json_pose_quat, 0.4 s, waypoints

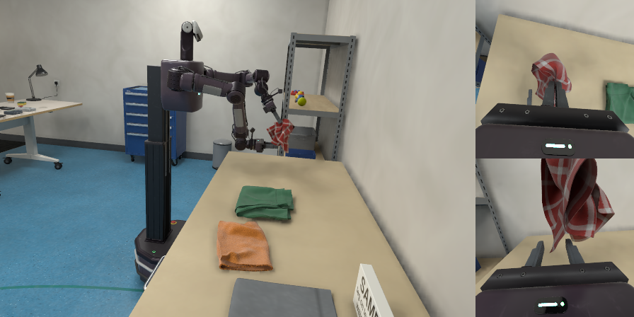R 595 30 939, 100 7 2, 7 -100 0, 43. L 602 0 1089, 58 -14 -80, -2 -99 16, 3. Base. Camera 584 -1842 1417, -11 95 -29, 99 13 6
{"right": {"position": [0.595, 0.030, 0.939], "rotation": [0.026, -0.701, -0.025, -0.712], "gripper": 0.043}, "left": {"position": [0.602, 0.000, 1.089], "rotation": [0.076, 0.950, 0.017, 0.304], "gripper": 0.003}, "base": [0.000, 0.000, 0.000]}

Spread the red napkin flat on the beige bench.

{"right": {"position": [0.605, 0.032, 0.940], "rotation": [0.024, -0.703, -0.027, -0.710]}, "left": {"position": [0.602, 0.000, 1.088]}}
